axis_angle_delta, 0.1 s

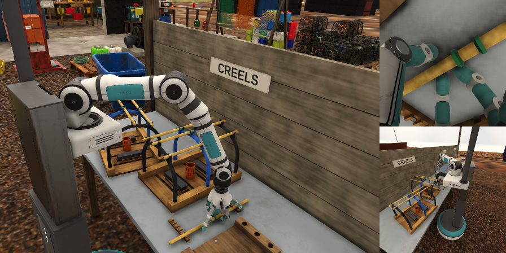R 457 -391 23, 0 0 -100, 12 99 0, 29, tips 0 -23 147, 113 -36 129, 13 18 146, -13 18 146, -113 -37 129. Base. Camera -328 -1001 967, 62 64 -45, 73 -68 3

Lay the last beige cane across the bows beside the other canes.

position: 0.0 0.0 0.1; rotation: -0.73 -0.62 0.28 0.1; gripper: 2.8; thumb: 0.0 0.1 0.0; index: 0.0 0.0 0.0; middle: 0.0 -0.1 0.0; ring: 0.1 -0.1 0.0; little: 0.0 0.0 0.0
